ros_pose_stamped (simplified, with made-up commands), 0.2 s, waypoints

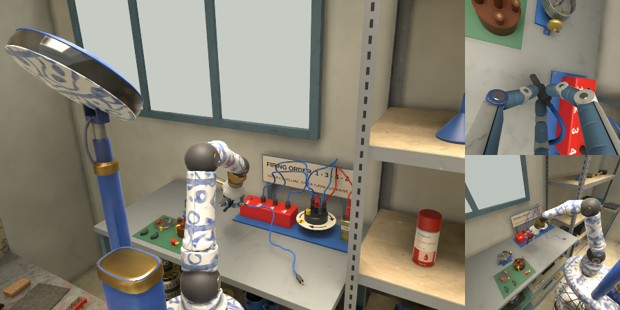R 543 215 149, 33 42 -85, 92 -35 18, 15, tips 0 -15 145, 14 6 145, -15 5 145. Base. Camera -582 -553 879, 78 52 -36, 53 -84 -5
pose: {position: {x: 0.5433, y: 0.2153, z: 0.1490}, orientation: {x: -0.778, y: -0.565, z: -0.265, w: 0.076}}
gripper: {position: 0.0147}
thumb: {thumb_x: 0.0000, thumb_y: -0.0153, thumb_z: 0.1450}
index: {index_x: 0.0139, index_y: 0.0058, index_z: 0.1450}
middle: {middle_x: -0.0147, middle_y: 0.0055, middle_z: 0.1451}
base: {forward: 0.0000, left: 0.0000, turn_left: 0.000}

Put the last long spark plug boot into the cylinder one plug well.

pose: {position: {x: 0.5776, y: 0.2120, z: 0.1539}, orientation: {x: -0.714, y: -0.648, z: -0.265, w: -0.007}}
gripper: {position: 0.0000}
thumb: {thumb_x: 0.0000, thumb_y: -0.0071, thumb_z: 0.1413}
index: {index_x: 0.0016, index_y: -0.0009, index_z: 0.1382}
middle: {middle_x: -0.0015, middle_y: 0.0007, middle_z: 0.1389}
